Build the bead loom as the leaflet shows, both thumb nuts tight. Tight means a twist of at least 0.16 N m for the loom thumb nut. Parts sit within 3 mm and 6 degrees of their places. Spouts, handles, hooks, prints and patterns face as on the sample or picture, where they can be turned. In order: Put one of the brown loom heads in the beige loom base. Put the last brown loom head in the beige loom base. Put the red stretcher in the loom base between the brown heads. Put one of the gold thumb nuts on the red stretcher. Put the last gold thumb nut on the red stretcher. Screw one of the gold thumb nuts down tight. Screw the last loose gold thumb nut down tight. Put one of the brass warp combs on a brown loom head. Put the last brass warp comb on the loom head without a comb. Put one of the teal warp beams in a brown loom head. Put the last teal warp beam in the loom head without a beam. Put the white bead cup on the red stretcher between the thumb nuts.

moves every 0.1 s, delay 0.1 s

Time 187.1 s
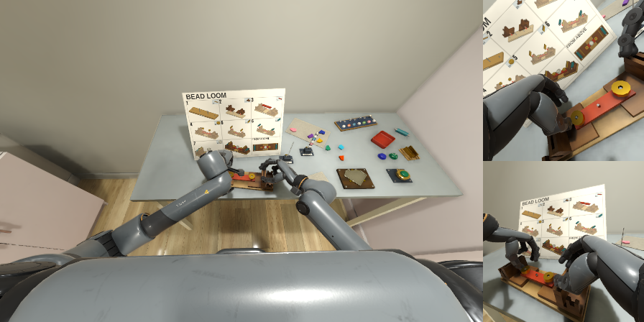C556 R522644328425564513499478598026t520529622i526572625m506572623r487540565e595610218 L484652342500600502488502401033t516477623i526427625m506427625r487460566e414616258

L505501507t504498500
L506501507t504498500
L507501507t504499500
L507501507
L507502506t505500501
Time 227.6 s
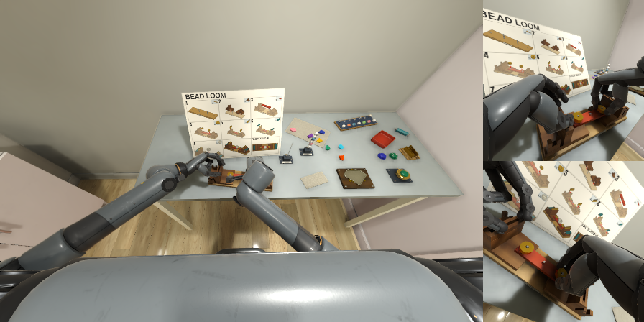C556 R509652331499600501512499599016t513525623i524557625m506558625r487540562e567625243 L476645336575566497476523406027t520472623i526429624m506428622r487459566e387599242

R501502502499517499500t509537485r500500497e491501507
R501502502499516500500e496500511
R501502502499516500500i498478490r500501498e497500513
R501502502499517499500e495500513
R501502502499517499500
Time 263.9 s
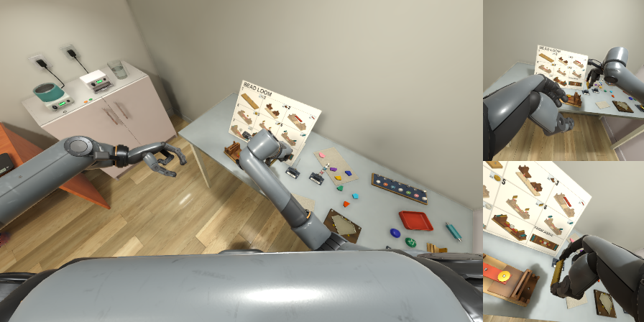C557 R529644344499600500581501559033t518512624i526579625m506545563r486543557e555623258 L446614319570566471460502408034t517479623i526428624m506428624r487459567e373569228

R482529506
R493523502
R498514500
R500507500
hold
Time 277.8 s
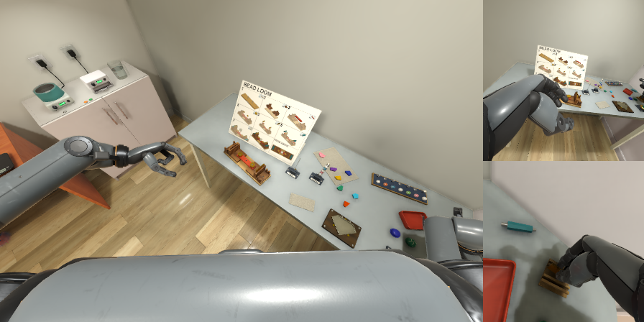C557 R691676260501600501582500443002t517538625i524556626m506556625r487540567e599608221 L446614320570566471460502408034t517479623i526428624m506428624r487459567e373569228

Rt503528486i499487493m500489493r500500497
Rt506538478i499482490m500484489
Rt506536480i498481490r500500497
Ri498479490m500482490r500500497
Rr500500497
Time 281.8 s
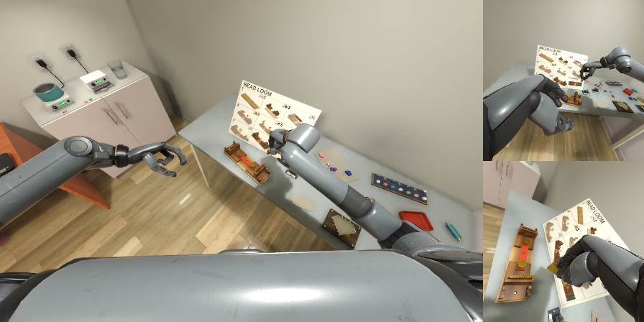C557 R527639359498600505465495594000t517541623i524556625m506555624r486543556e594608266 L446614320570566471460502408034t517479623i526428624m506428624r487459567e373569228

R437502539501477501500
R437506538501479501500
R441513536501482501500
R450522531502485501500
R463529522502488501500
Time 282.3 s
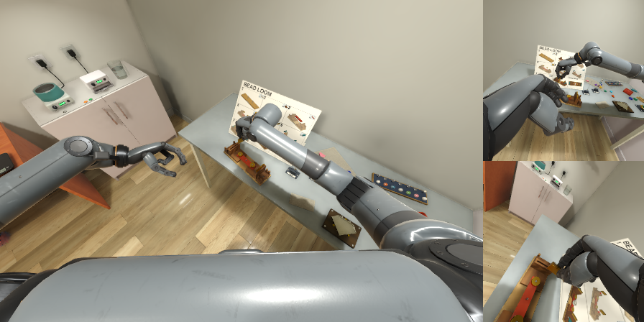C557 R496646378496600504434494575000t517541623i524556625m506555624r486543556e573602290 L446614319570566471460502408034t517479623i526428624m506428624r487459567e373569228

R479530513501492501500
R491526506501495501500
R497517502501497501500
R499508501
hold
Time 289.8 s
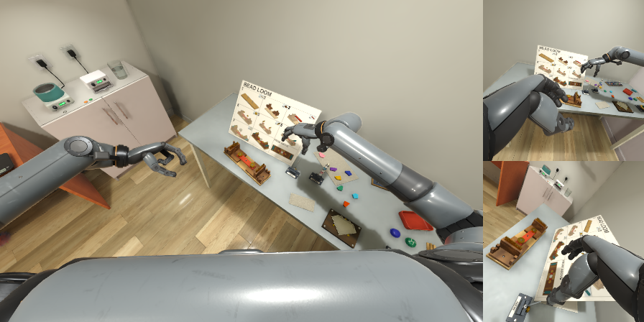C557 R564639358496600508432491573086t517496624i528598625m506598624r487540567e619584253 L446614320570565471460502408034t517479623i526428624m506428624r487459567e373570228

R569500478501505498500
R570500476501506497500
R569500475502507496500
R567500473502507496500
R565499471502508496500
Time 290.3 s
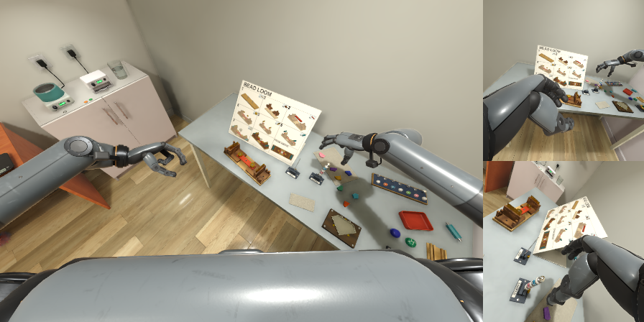C557 R598639346501599511440492579086t517496624i528598625m506598624r487540567e625571237 L446614320570565471460502408034t517479623i526428624m506428624r487459567e373570228

R566500469502509495500
R565500466502510495500
R564500465502510495500e495496468
R563500463502511494500
R563500463501512493500
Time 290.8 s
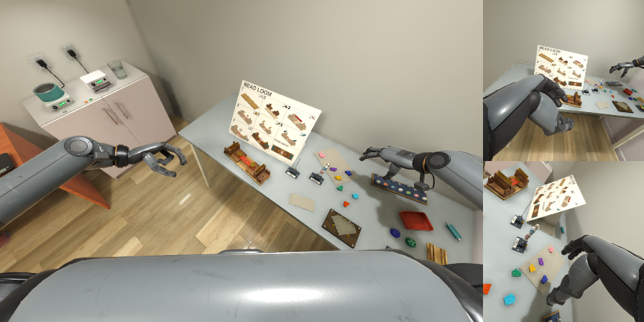C557 R637638328513598516454492589086t517496624i528598625m506598624r487540567e623565216 L446614320570565471460502408034t517479623i526428624m506428624r487459567e373569228

R563500463501512493500
R562500463502512493500e493502481
R562501462502512493500e494501485
R562500463501512493500
R561500464500512493500
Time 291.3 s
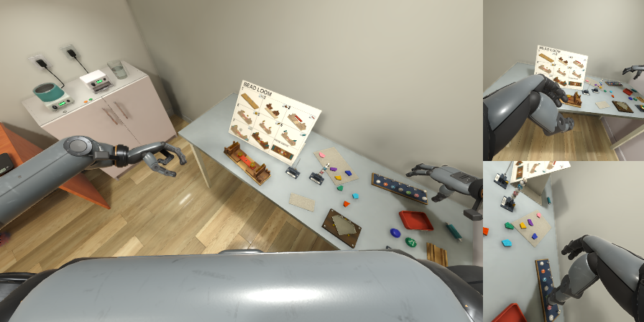C557 R668638309527595515472493596086t517496624i528598625m506598624r487540567e620567207 L446614320570565471460502408034t517479623i526428624m506428624r487459567e373569228

R561500464500512493500
R562500464500512493500e500506505
R560502464500511493500e503506511
R555504468500509494500
R546507474500508495500
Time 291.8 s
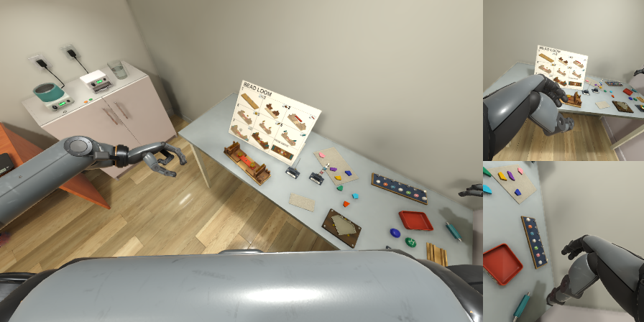C557 R705638287542591508495494600086t517496624i528598625m506598624r487540567e620572211 L446614320570566471460502408034t517479623i526428624m506428624r487459567e373569228

R532510482500506496500
R519511490
R508506496499501499500
hold
hold
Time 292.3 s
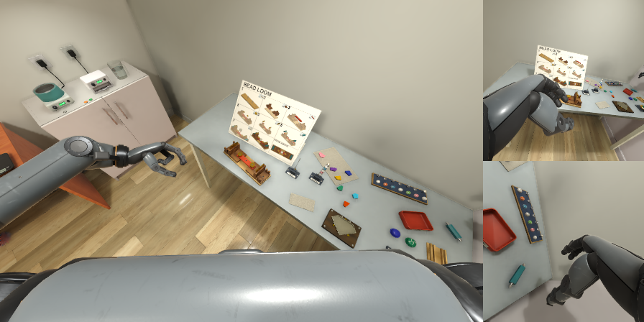C557 R718642280546589504502495600086t517496624i528598625m506598624r487540567e621576218 L446614319570566471460502408034t517479623i526428624m506428624r487459567e373569228

R500500500
hold
hold
hold
Rt500499500i500501500m500494500
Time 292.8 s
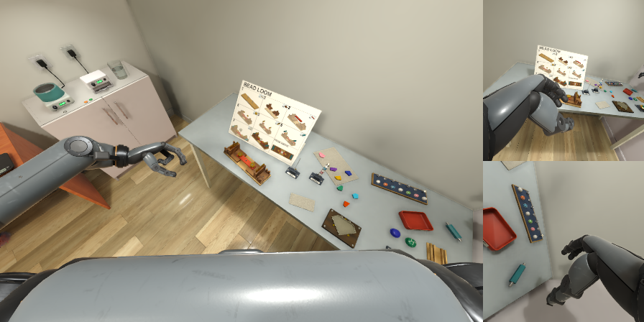C557 R718642280546589504502495600086t517496624i528598625m506598624r487540567e621576218 L446614320570566471460502408034t517479623i526428624m506428624r487459567e373569228

Rt500496499i500503500m500475493
Rt500494499i500505500m500454474
Rt500493498i500505499m500456459
Rm500475464
Ri500502499
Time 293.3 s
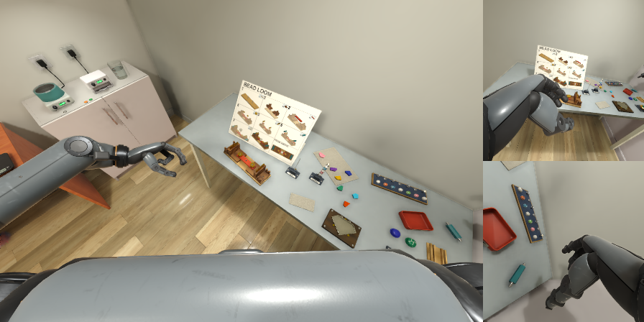C557 R718642280546589504502495600070t517489622i529604624m506548591r487540567e621576218 L446614320570566471460502408034t517479623i526428624m506428624r487459567e373569228

Ri500501500m500497493
Rm500499495
Rm500500496
hold
hold
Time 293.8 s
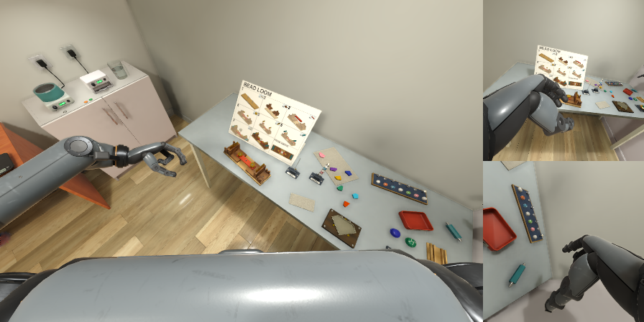C557 R718642280546589504502495600071t516487622i529605624m506544575r487540567e621576218 L446614320570566471460502408034t517479623i526428624m506428624r487459567e373569228

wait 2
R500503500e500502499 L500503500e500503500
R500510500e500509499 L500510500e500510500
R500517500e500517499 L500517500e500517500
R500522500e500522500 L500522500e500522500
R500526500e499525501 L500527500e501525500
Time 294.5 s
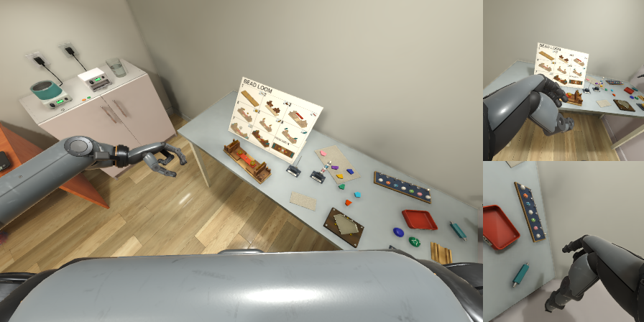C557 R718642280546589504502495600071t516487622i529605624m506544575r487540567e621576218 L446614319570566471460502408034t517479623i526428624m506428624r487459567e373569228

R500527500e499525502 L500527500e501525500
R500525500e499524502 L500525500e501524500
R500522500e500521500 L500521500e500521500
R500521500e500521499 L500521500e500521500
R500521500e500522499 L500521500e500522500
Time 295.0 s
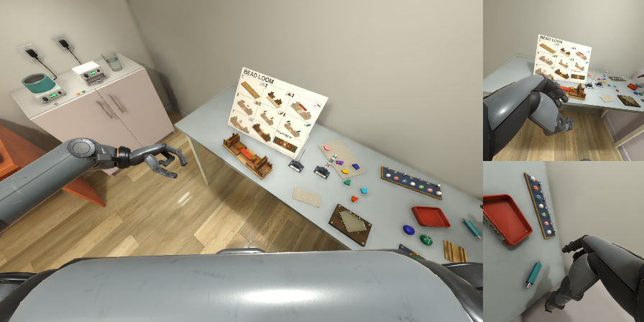C557 R718644280546589504502495600071t516487622i529605624m506544575r487540567e621577219 L446616320570566471460502408034t517479623i526428624m506428624r487459567e373570228

R500522500e500522499 L500522500e500522500
R500521500e500521499 L500520500e500521500
R500516500e500519497 L500516500e500519499
R500509500e500512496 L500510500e500513499
Re500504499
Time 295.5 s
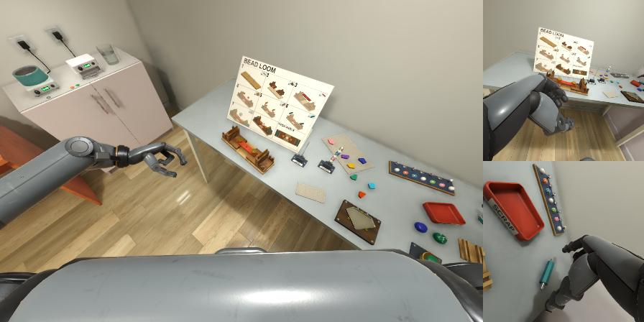C557 R718642280546589504502495600071t517487622i529605624m506544575r487540567e621576218 L446614320570566471460502408034t517479623i526428624m506428624r487459567e373569228

hold
hold
hold
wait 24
Rt500508502i500498501
Ri499496501
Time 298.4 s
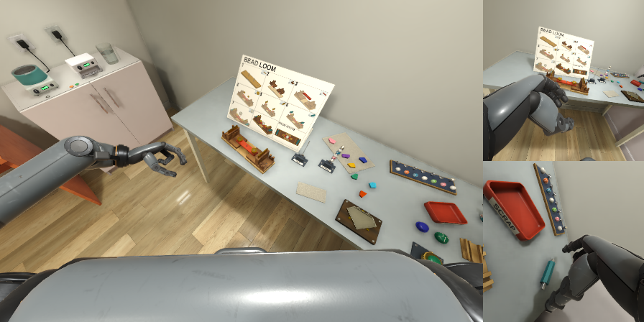C557 R718642280546589504502495600070t517488622i529605624m506544575r487540567e621576218 L446614320570566471460502408034t517479623i526428624m506428624r487459567e373569228

hold
Ri499494500
Rt500504501i500496501m500500499
Rt500511502i499490502m500500497r500500498
Rt500499500i500499500m500500499r500500501
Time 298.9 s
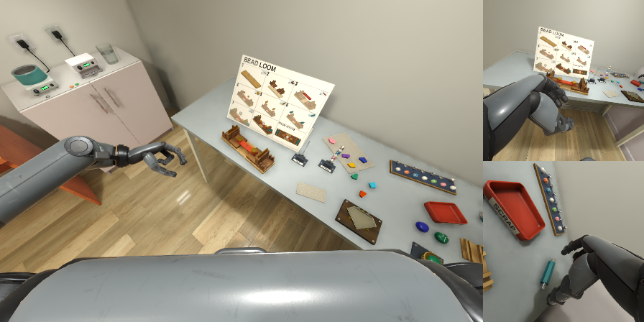C557 R718642280546589504502495600054t517499625i528596626m506544574r487540566e621576218 L446614320570566471460502408034t517479623i526428624m506428624r487459567e373569228

Rt500497499m500500501r500500501
Rr500500501
hold
R501500501t500499500
R502504501
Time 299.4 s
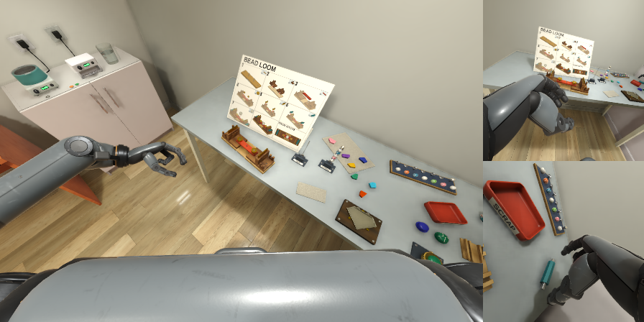C557 R719642280546589504502495600058t516496624i528597625m506544575r487540567e621576218 L446614320570566471460502408034t517479623i526428624m506428624r487459567e373569228

R503509501
R502515501
R501518501
R501515500501501500500
R500510500
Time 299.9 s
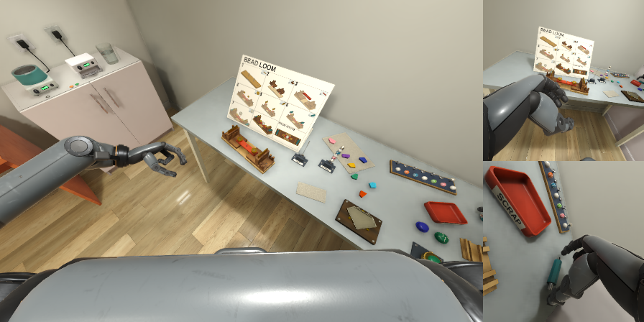C557 R720649281546589504502494600058t516496624i528597625m506544575r487540567e621579223 L446614320570566471460502408034t517479623i526428624m506428624r487459567e373569228

R500505500
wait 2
Rt501502500i500498500
Rt500507500i499492500
Rt500501500i500498500
Rt500509501i499492501m500500498r500500498
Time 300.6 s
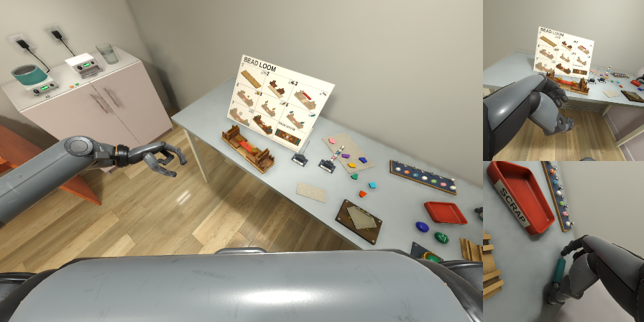C557 R720650281546589504502494600054t517498624i528593625m506544575r487540567e621581225 L446614320570566471460502408034t517479623i526428624m506428624r487459567e373569228

Rt501517500i499484500m500500497r500500497
Rt501523500i498478499m500500497r500500497
Rm500500497r500500497
Rt502520499i499480498m500500497r500500497
Rm500500497r500500497
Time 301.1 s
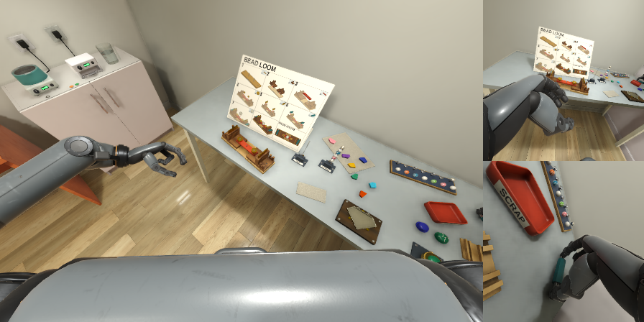C557 R720650281546589505502494600045t515504624i527588626m506544571r487540563e621581225 L446614320570566471460502408034t517479623i526428624m506428624r487459567e373569228

Rm500500497r500500497
Rm500500497r500500497
hold
Rt504520500m500500497r500501498
hold
R500500499
Rm500501498r500501499
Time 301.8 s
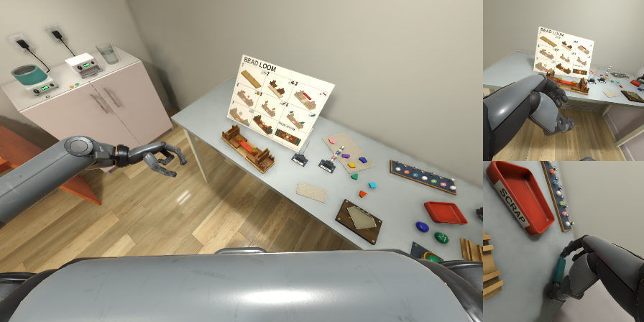C557 R720650281546589505502494600045t516504624i527588625m506544565r487541558e621581225 L446614320570566471460502408034t517479623i526428624m506428624r487459567e373569228

hold
hold
R501495500
R499489500500501500500
R488479504500504504500
R473473509500506508500
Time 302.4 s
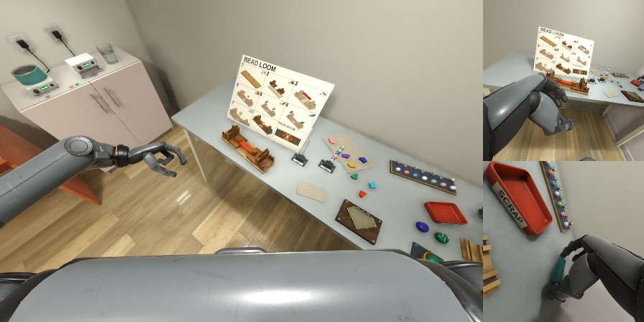C557 R719648280545589504504494600046t516504624i527588625m506545563r487542557e621578219 L446614320570566471460502408034t517479623i526428624m506428624r487459567e373569228

R457477514500509512500e501463464
R446486518500512515500
R441493520501513518500e497478478
R441497520502514520500e490506480
R442497519503514520500e485525481
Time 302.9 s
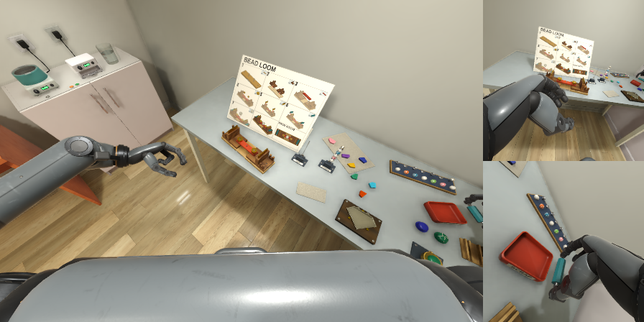C557 R692640289521598497524498597046t516504624i527588625m506545563r487542557e619566204 L446614320570565471460502408034t517479623i526428624m506428624r487459567e373569228

R443496519504515519500e486524485 L500499499
R443496519505515518500
R443497518506514518500
R442498517507514518500
R443498518507513517500
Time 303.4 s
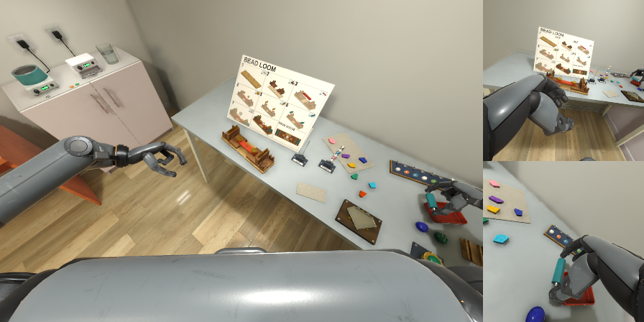C557 R659638299487599505549502587046t516504624i527588625m506545563r487542557e612576196 L446614319570566471460502408034t517479623i526428624m506428624r487459567e373569228

R442498518507513516500
R441498518507512514500
R442497518508511512500
R442497518508510511500
R441498517507509510500
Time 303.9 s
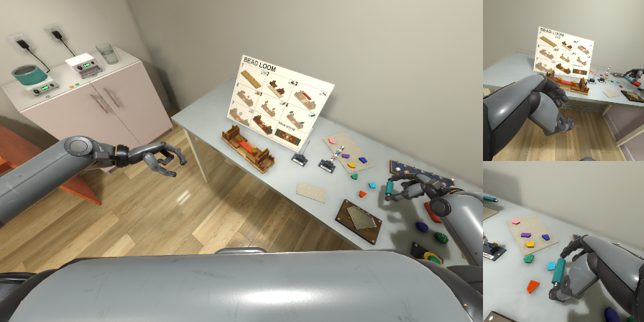C557 R627636309465591524567506574046t516504624i527588625m506545563r487542557e600589192 L446614320570566471460502408034t517479623i526428624m506428624r487459567e373569228

R440498518507508509500
R441498518506507508500e477525504
R442497518505505507500e479522507
R441498518504504505500e475526511
R441497519504504504500e471528514
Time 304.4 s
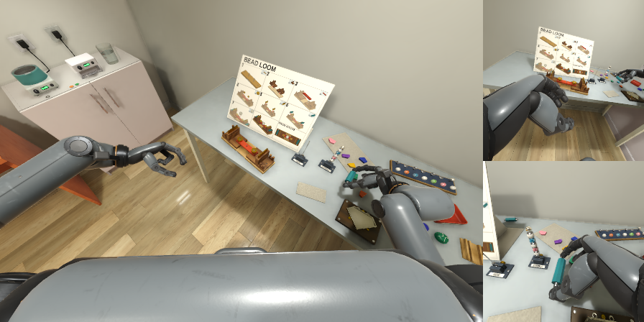C557 R594634320457581539575509565046t516504624i527588625m506545563r487542557e586604195 L446614319570566471460502408034t517479623i526428624m506428624r487459567e373569228

R441497519503503504500e470527517
R440497518503502503500e470525520
R440498518502502502500e471523522
R441498518e472520525 L500500500
R441498519501501501500e480517528
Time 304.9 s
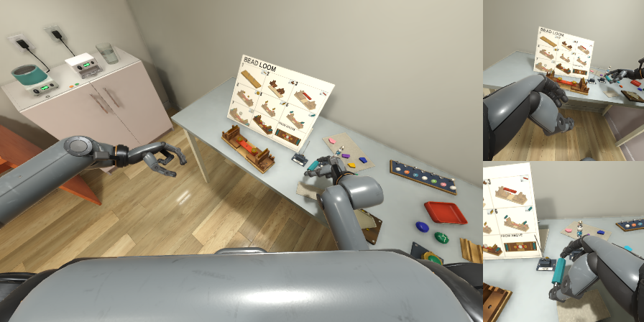C557 R562632330455577546578509561046t516504624i527588625m506545563r487542557e570618207 L446614320570566471460502408034t517479623i526428624m506428624r487459567e373569228

R442499519e491514531
R447501518501500501500e499511533
R452503516e500508532
R463507511e496506524
R474510508e498504516
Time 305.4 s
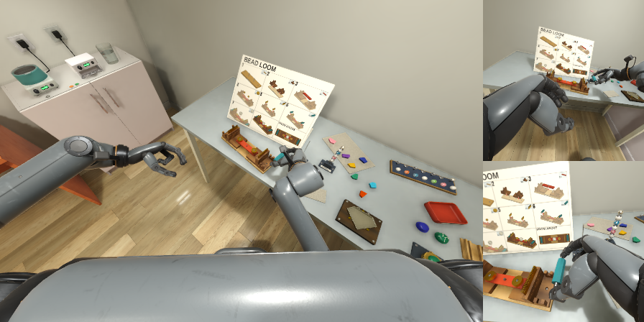C557 R535632339455576547579510561046t516504624i527588625m506545563r487542557e567623221 L446614320570566471460502408034t517479623i526428624m506428624r487459567e373569228

R486509504e501501509
R495506502e502500503
R499504500
hold
hold
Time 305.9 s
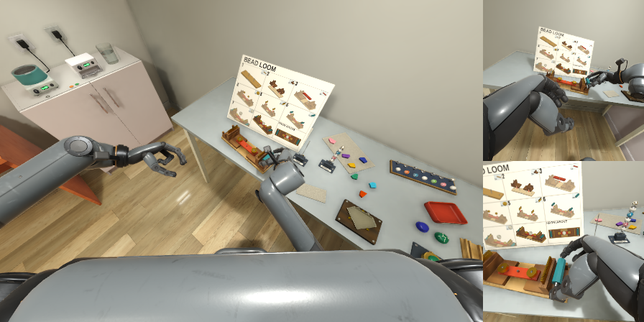C557 R528636341454575547579510561046t516504624i527588625m506545563r487542557e567624225 L446614320570566471460502408034t517479623i526428624m506428624r487459567e373569228

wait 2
R501501500
R500503499
R500505499
R500506500
R500505500
